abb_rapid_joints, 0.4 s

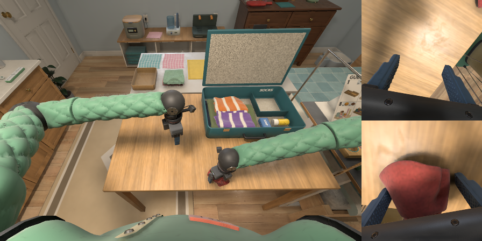R joints 66 51 -121 130 -137 67 -108, 390 -208 815, 0 0 -100, 38 -93 0, 103. L joints 60 35 -83 128 64 -96 15, 507 15 1022, 0 0 -100, -96 -27 0, 71. Torso joints 867. Base. Head 0 52. Camera 121 -19 1621, 62 1 -79, 0 -100 -1
T_ROB_R: MoveAbsJ [66.3,50.8,-121.2,129.7,-136.9,66.8,-108.4], vmax, fine, tool0;
T_ROB_R: g_MoveTo 103.4;
T_ROB_L: MoveAbsJ [59.9,35.4,-82.8,127.9,64.3,-95.8,15.0], vmax, fine, tool0;
T_ROB_L: g_MoveTo 70.6;
Set_torso [867.2];
Set_base [0.0,0.0,0.0];
Set_head [-0.1,52.0];

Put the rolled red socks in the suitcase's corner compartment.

T_ROB_R: MoveAbsJ [67.2,50.6,-122.0,129.8,-136.2,66.3,-108.3], vmax, fine, tool0;
T_ROB_R: g_MoveTo 99.4;
T_ROB_L: MoveAbsJ [60.0,35.4,-82.7,127.9,64.5,-95.9,15.1], vmax, fine, tool0;
Set_torso [865.4];
Set_base [0.0,-0.1,0.0];
